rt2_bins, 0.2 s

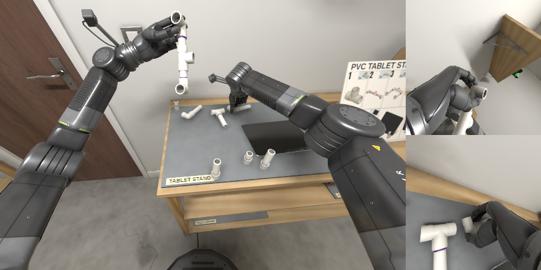R 734 -148 32, 0 0 -100, 93 -38 0, 35, tips 15 22 124, 23 72 125, 7 73 125, -10 40 60, -21 40 54. L 629 64 361, -32 -91 26, -94 27 -21, 26, tips 15 -26 124, 24 -68 125, 6 -67 125, -10 -43 56, -22 -42 50. Base. Head 0 35. Camera 170 1 410, 71 0 -71, 0 -100 0

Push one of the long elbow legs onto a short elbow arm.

0 129 128 140 128 128 128 202 128 128 128 128 128 128 128 128 128 128 129 127 128 128 127 128 128 128 128 128 128 227 128 128 128 128 128 128 128 128 128 128 128 128 128 128 128 128 128 128 128 128
